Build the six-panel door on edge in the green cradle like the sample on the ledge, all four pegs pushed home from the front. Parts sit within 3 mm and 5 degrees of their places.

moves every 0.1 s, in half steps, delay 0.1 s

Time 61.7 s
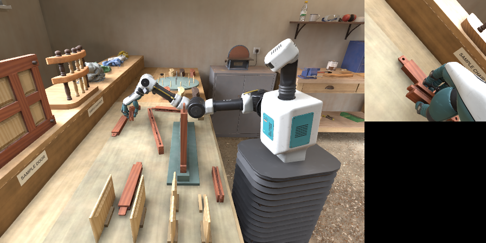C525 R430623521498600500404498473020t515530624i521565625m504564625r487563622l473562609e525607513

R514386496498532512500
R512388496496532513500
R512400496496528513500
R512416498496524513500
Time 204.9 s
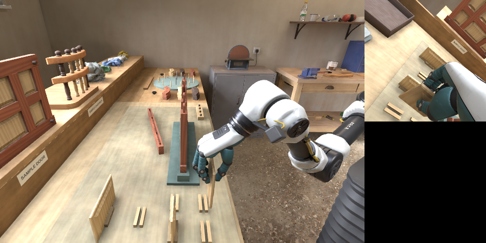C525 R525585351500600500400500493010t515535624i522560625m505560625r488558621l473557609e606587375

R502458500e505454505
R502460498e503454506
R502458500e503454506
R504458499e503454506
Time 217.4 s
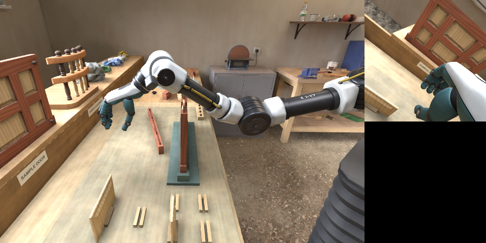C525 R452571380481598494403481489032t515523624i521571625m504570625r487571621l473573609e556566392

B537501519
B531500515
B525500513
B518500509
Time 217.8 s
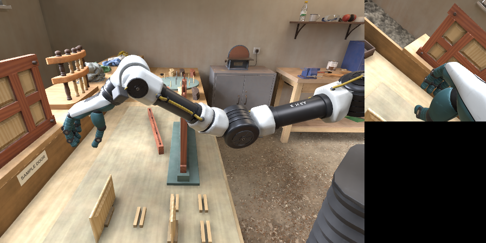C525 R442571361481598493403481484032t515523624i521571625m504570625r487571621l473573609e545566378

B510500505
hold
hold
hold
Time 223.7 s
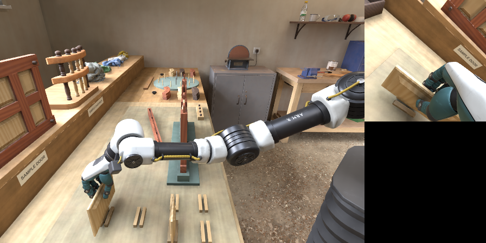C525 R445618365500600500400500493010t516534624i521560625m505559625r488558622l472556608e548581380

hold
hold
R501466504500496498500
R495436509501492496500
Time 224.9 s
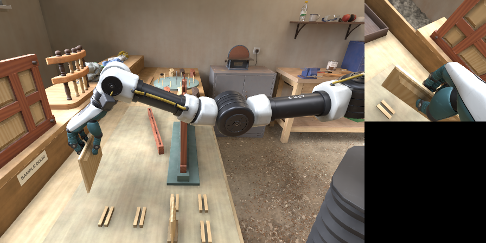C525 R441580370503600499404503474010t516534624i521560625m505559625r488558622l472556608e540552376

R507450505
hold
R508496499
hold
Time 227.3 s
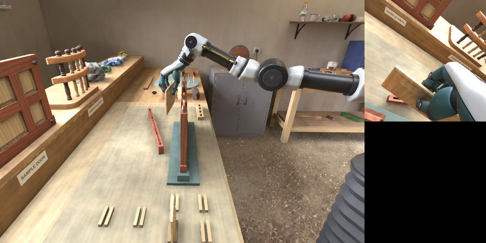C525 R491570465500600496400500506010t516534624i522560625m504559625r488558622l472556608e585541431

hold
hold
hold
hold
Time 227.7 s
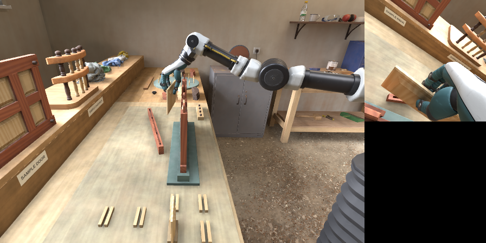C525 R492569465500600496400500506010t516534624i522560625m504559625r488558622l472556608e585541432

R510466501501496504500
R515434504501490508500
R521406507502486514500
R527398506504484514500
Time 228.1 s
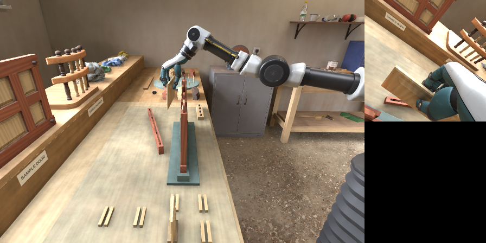C525 R492562466496600496400496502010t516534624i522560625m504559625r488558622l472556608e586538432

R536396509503484510500t498524490r501495498
R546404511505486503500
R559436514505492491500
R565474513503498481500
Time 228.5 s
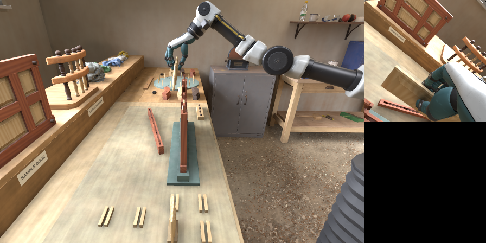C525 R499542469491600499401491491010t516534624i522560625m504559625r488558622l472556608e587530434

R548506507502500484500
R524522500
R510520497501500496500
hold
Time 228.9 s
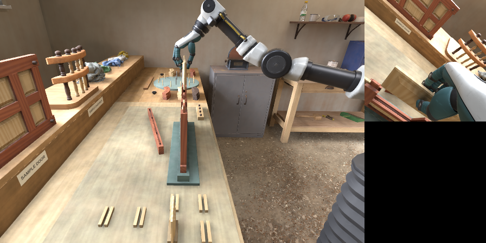C525 R506545471501600500400501491010t516534624i522560625m504559625r488558622l472556608e588534436

R507494495500500500500
hold
hold
hold
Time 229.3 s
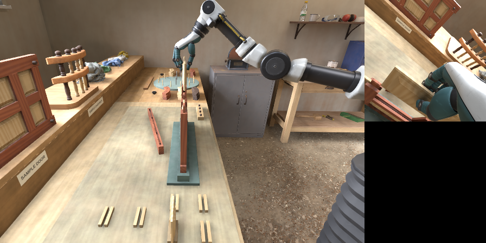C525 R506544470501600500400501491010t516534624i522560625m504559625r488558622l472556608e588534436

hold
hold
R508498497
hold
hold
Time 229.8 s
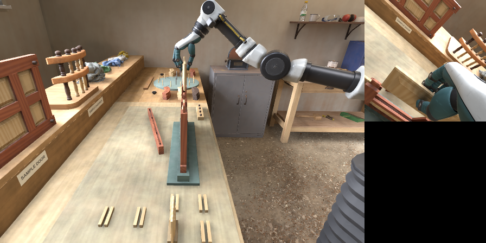C525 R506545471501600500400501491010t516534624i522560625m504559625r488558622l472556608e588534436

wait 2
R506496497500502500500
R506496497500504500500
R505500495
R505504495
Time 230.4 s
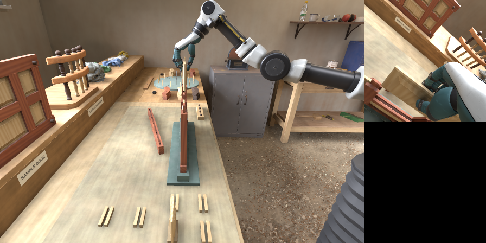C525 R506545471501600500400501492010t516534624i522560625m504559625r488558622l472556608e588535436

R506506497
R508508499
R508508499
R506506497
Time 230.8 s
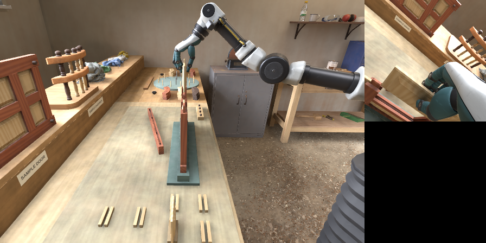C525 R506547470501600500400501493010t516534624i522560625m504559625r488558622l472556608e588538437

R506506497
R505508495
R506508497
R506506497
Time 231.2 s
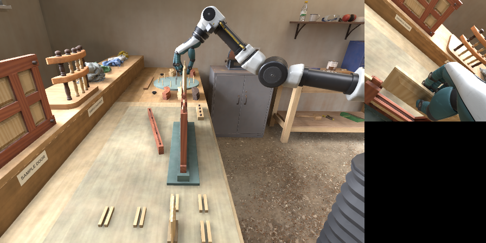C525 R506549470501600500400501493010t516534624i522560625m504559625r488558622l472556608e588541438

R506506499
R506508497
R506508497
R508508497
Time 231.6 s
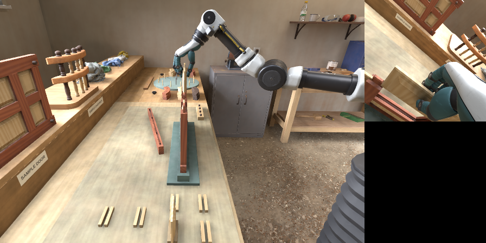C525 R506552470501600500400501493010t516534624i522560625m504559625r488558622l472556608e588544439

R506506497
R506506497
R506506497
R506508497
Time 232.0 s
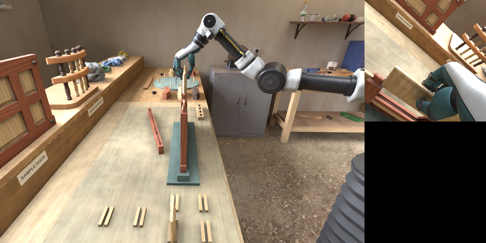C525 R507555470501600500400501493010t516534624i522560625m504559625r488558622l472556608e589548441

hold
R506498499
hold
hold
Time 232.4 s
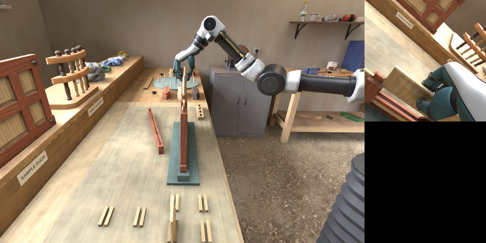C525 R507556470501600500400501493010t516534624i522560625m504559625r488558622l472556608e589548441

R506518497
R506542497i498485494m500495498r500494497
R504556497502500500500
R504554499
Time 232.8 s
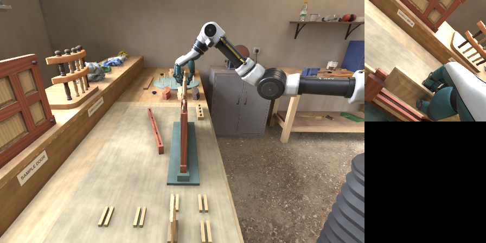C525 R507562470501600500400501493010t516534624i521560625m504559625r488558621l472556608e591553443

R504552499
R506552497
R506546497
R504536499
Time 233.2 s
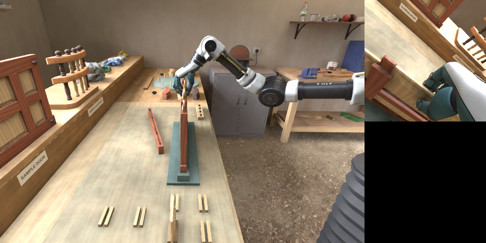C525 R507574470501600501400501493010t515534624i520560625m504559625r487557621l472556608e595562448

R504520499
hold
hold
R504498497
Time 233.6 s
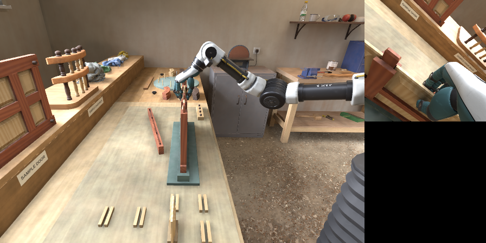C525 R507578471501600501400501493010t515534624i520560625m504559625r487557621l472556608e597565450

hold
Rt500512496i500492497m500498499r500498499
Rt501500500i500500501m500499500r500499500
Rt500498500i500502500m500502500r500502500l500502500
Rt500496500i500504500m500505500r500504500l500505500
Rt499493500i500508499m500509500r500505499l500512500
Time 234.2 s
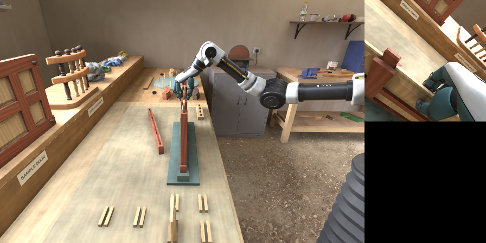C525 R507578470501600501400501493014t515531625i520561626m504560625r487559621l473556608e597565450

Ri501508500m500507500r500509500l500511501
Rt500496500i501504500m500504500l500509501
Rt500499500r500505501
R504482499l500502500
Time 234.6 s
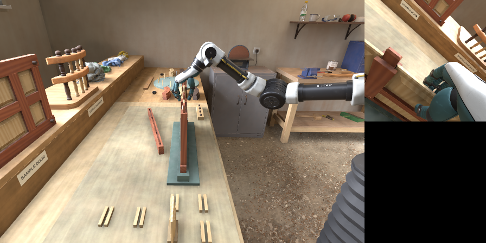C525 R506578470501600501400501493028t515526624i521568625m504568625r487567621l473569609e597565449

R504456499
R504434497t500501500
R505426495
R498434488500502502500t500498500i500503500m500503500r500503500l500503500
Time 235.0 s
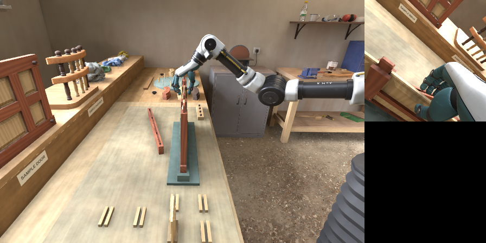C525 R506568470501600501400501493027t515526625i521568625m504568625r487568622l473570609e593559446

R487448478503502506500t500497500
R467468456503502510500i500502500
R448488433502502516500
R439506414502502516500
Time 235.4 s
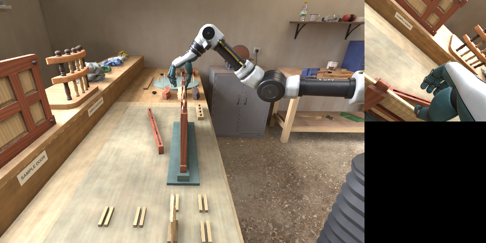C525 R499561463495600502400495494032t515523625i521570625m504571625r487571622l473573609e588555437

R441516406502502516500
R451524402502502512500
R463530400501502508500
R477536400500504502500
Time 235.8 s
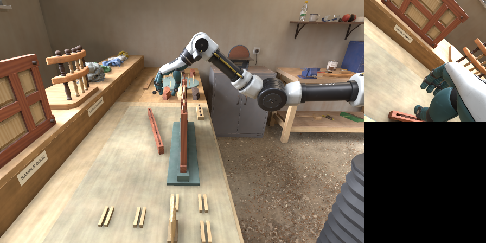C525 R488566443487599503401487496032t515523625i521570625m504571625r487571622l473573609e585560425

R486540395
R493542396501502496500
R499544397501502496500
R505544398499502494500
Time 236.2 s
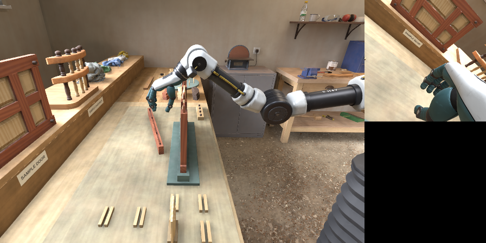C525 R485576422489599504401489498032t515523625i521570625m504571625r487571622l473573609e585567413

R511546397499502494500
R513544399501502494500
R517548398501502494500
R521546400499502494500
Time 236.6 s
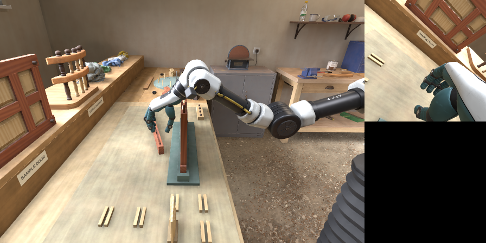C525 R487585403493600504400493499032t515523625i521570625m504571625r487571622l473573609e586572403

R523548399499502494500
R524546401499500494500
R526548401497500494500
R528546401
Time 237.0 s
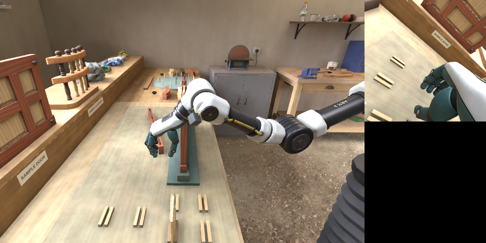C525 R491595383497600504400497500032t515523625i521570625m504571625r487571622l473573609e590577391

R528546401497500496500
R530546403497500496500
R529542407
R528540415498500498500
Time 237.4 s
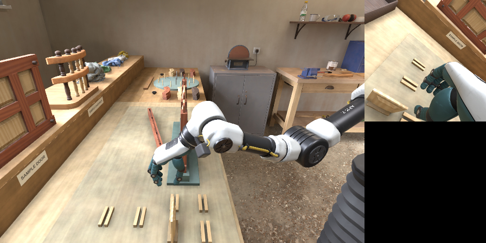C525 R497605363500600502400500500032t515523625i521570625m504571625r487571622l473573609e595581380

R523530434
R514518457498500500500
R507506481
hold
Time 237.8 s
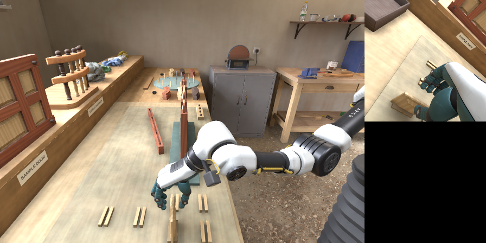C525 R500612351500600501400500500032t515523625i521570625m504571625r487571622l473573609e599583372

hold
hold
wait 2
R502494500
R500494500
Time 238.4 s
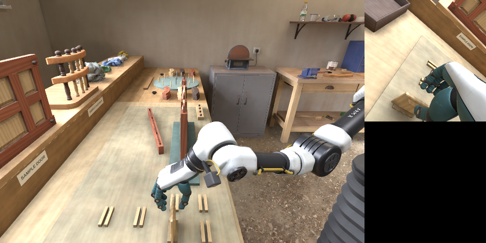C525 R500612351500600500400500500032t515523625i521570625m504571625r487571622l473573609e599583372

hold
hold
hold
R504516499498498500500
R506538499
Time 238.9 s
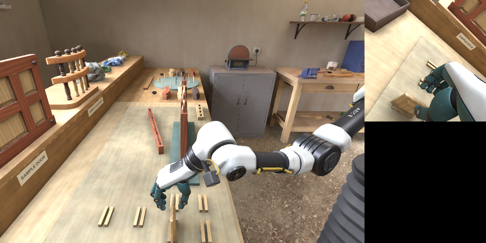C525 R500611351500600500400500500032t515523625i521570625m504571625r487571622l473573609e599583372

R506554501
R504552499t500504500i500496500m500496500r500496500l500497500
R504546499t501507499i500497500m500499500
R504534499t500503500i500497500m500497500
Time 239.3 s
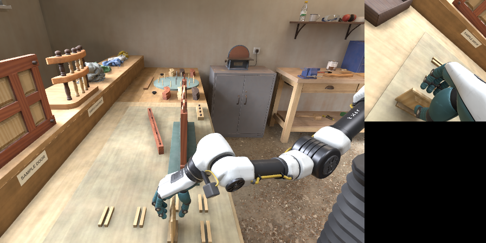C525 R500621351500600499400500499031t515524625i521570625m504570625r487571622l473572609e601586373

R502518500t501508498i500497499
Rt500499500i500499500m500500501
Rm500499500
Rt499501501i500497501m500495500r500495500l500495500
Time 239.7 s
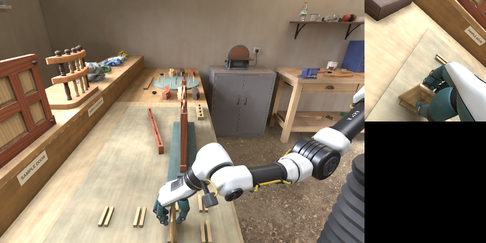C525 R500627351500600500400500499021t516531623i521566625m504568625r487567622l473570609e601587374

Ri500496500
Ri500495500m500495500r500495500l500495500
Rt500504500i500494500m500495500r500495500l500495500
Rt500504500i500495500m500495500r500495500l500495500
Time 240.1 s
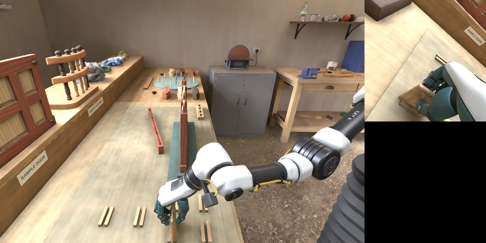C525 R500627351500600499400500499017t515531624i521563625m504563625r487563622l473565609e601587374

Rt500502500i500494500m500495500r500495500l500495500
Ri500498499m500499499l500493500
Rt501511497i500495498m500498499r500498499
Rt502521493i499492497m500497498r501498499
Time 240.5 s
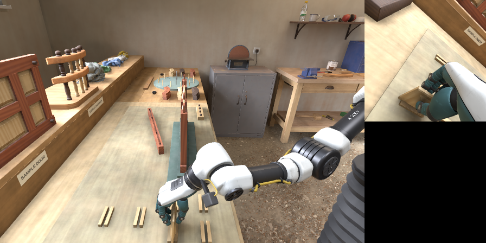C525 R500626351500600499400500499013t515530625i521558626m504559625r487558622l473558610e601587374

Rt503526490i499489496m500495498r501497499
Rt503524491
R504492499500494500500t503524491i499487495m501494497l500498499
R504486499500488500500
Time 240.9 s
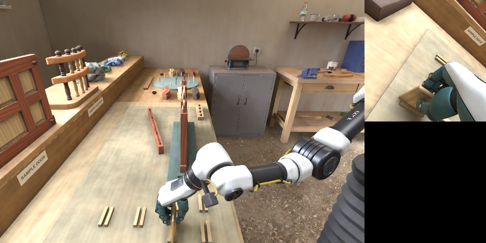C525 R500627351500600500400500499011t515533624i521559626m504559625r488559622l472556610e601587374

R504476499500490502500l501498499
R504468497i500487495m500494498
R504462497500500500500t502520493i500488496m500495499l501500500
R504458497t501518494i500489496m500496499
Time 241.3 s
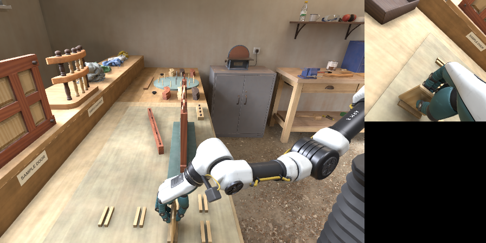C525 R500623351500600499400500493010t515533624i520559626m504559625r488558622l473554609e601588374

R502464500t501520493i499488496m500495498l499501500
R502474500t501522492i499486495
Rt501523491m500494497r500497499
hold
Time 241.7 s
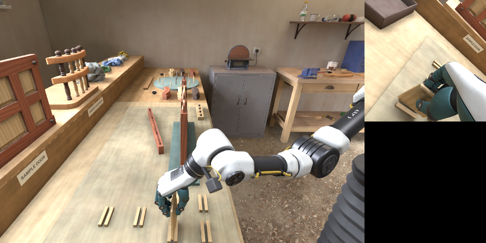C525 R500617351500600499400500493010t516534624i520560626m504559625r488557622l472555609e600585374

hold
R495470497502498500500
R489442496
R483416494504496501500
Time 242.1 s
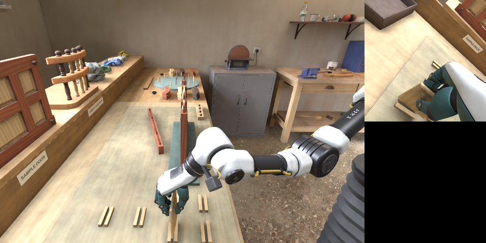C525 R499613351500600500400500493010t516534624i520560626m504559625r487557622l472555609e598582373

R483412494504496499500
R479402495504494501500
R481402495502494502500
R485414494502496502500
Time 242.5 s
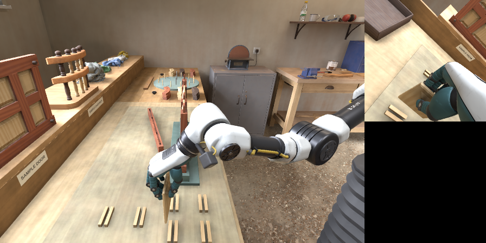C525 R495598350500600502401500490010t516534624i520560626m504559625r487557622l472555609e594571372

R489426496500496502500t500522491i500485494
R496454499
hold
hold
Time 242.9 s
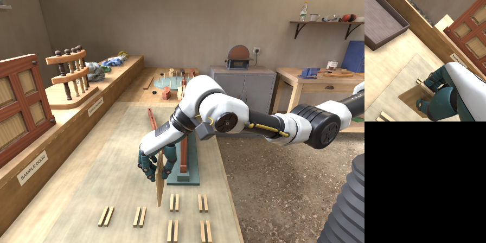C525 R492584349499600503401499487010t516534624i521559626m504559625r487557622l472555609e590560371

hold
hold
B500498498
B500492493
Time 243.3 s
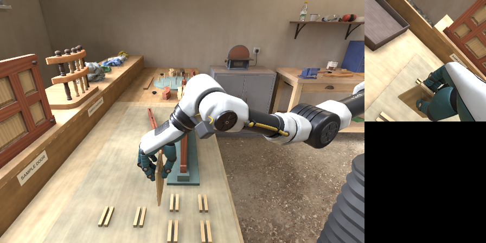C525 R492584349499600503401499487010t516534624i521559626m504559625r487557622l472555609e590560371

B500482486
Rt499522492i499486495 B500472478
R499498510500500500500 B500464471
B500458466
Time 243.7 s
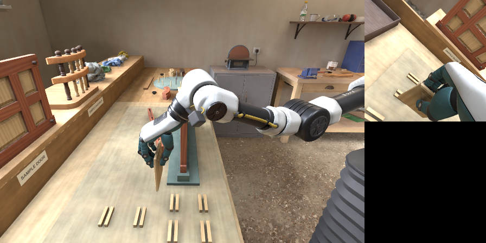C525 R489584365499600503400499492010t515534624i521559626m504559625r487557622l472555609e588560381

B499451461
B499447457
B498444454
B498444454
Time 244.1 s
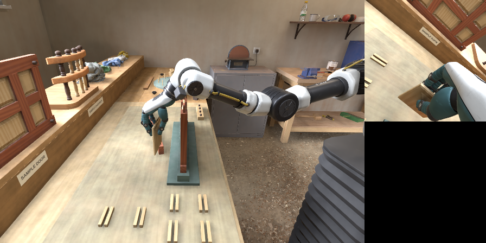C525 R483584409500600503400499503010t515534624i522559626m504559625r487557622l472555609e584560410

R506494497 B498443454
B499446456
B499450459
B499456464
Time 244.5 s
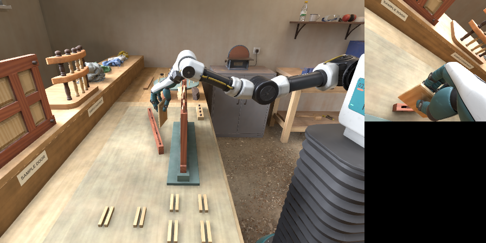C525 R483584458500600503401499517010t515534624i522559626m504559625r487557622l472555609e583560445

B500463470
B500471476
B500479483
B500489490
